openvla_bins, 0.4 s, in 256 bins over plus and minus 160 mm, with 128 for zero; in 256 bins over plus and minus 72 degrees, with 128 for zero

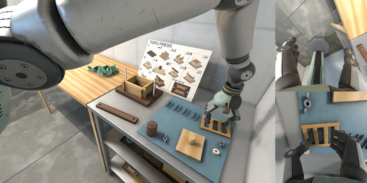R 350 124 587, 0 83 55, -88 -26 39, 51, tips 0 -35 145, 23 34 147, 0 34 146, -23 34 147. L -500 -79 649, -1 83 55, 97 -12 19, 126, tips 0 76 145, 23 -74 147, 0 -74 147, -23 -74 147. Base. Camera 483, 0 -83 -55

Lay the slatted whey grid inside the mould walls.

128 130 129 128 128 128 106 128 128 128 128 128 128 128 128 128 128 128 128 128 128 128 128 128 128 255 128 128 128 128 128 128 128 128 128 128 128 128 128 128 128
